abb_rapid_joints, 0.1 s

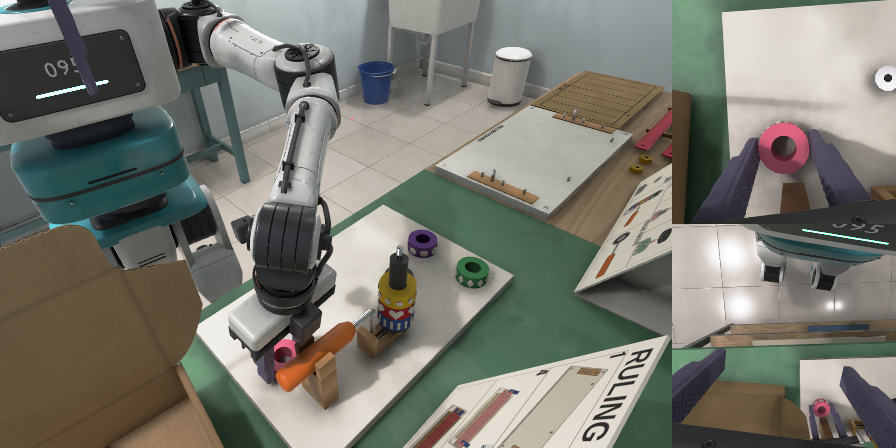R joints 142 22 -93 99 -40 98 -100, 301 -49 380, 0 0 -100, 0 100 0, 128. L joints 88 13 -98 51 103 -89 53, 550 108 37, -20 -5 -98, -26 96 0, 54. Torso joints 344. Base. Camera 889 10 549, -67 39 -63, 54 84 -5
T_ROB_R: MoveAbsJ [141.6,21.6,-93.0,98.5,-40.0,98.1,-100.5], vmax, fine, tool0;
T_ROB_R: g_MoveTo 128.0;
T_ROB_L: MoveAbsJ [87.5,12.8,-98.3,51.1,103.2,-88.9,52.7], vmax, fine, tool0;
T_ROB_L: g_MoveTo 53.8;
Set_torso [344.3];
Set_base [0.0,0.0,0.0];

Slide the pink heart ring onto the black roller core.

T_ROB_L: MoveAbsJ [88.0,12.9,-98.0,51.4,103.3,-89.3,52.9], vmax, fine, tool0;
T_ROB_L: g_MoveTo 43.5;
